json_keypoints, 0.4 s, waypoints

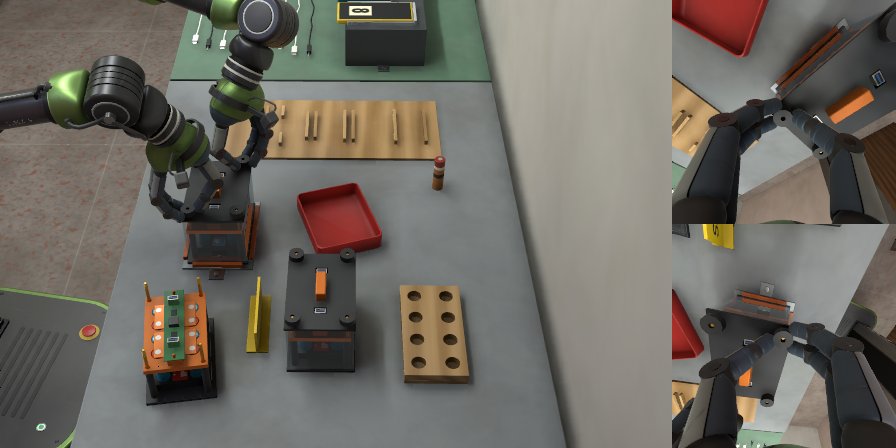R 575 -142 118, -1 0 -100, -88 -47 1, 13, tips 0 -18 144, 12 14 146, -12 10 145. L 628 -14 118, 1 1 -100, -61 -79 -1, 12, tips 0 16 145, 12 -11 146, -12 -14 146. Base. Camera 983 -1060 1004, -14 71 -69, 98 19 0
{"right": {"points": [575.6, -141.8, 237.8, 589.0, -134.3, 117.6, 560.1, -149.7, 117.9], "thumb": [0.0, -17.9, 143.7], "index": [11.5, 13.8, 146.0], "middle": [-11.5, 10.1, 145.4]}, "left": {"points": [627.6, -14.4, 237.5, 618.6, -26.2, 117.4, 637.9, -1.3, 117.7], "thumb": [0.0, 16.3, 144.8], "index": [11.5, -10.8, 145.9], "middle": [-11.5, -13.8, 146.3]}, "base": [0.0, 0.0, 0.000]}

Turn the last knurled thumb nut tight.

{"right": {"points": [574.4, -142.3, 238.7, 583.6, -126.3, 118.7, 565.1, -158.6, 118.7], "thumb": [0.0, -19.8, 143.7], "index": [11.5, 16.6, 146.0], "middle": [-11.5, 12.1, 145.4]}, "left": {"points": [628.6, -14.0, 238.8, 627.0, -34.0, 118.7, 629.7, 6.8, 118.8], "thumb": [0.0, 21.4, 144.7], "index": [11.5, -15.4, 146.1], "middle": [-11.5, -18.2, 146.4]}, "base": [0.0, -0.1, 0.000]}
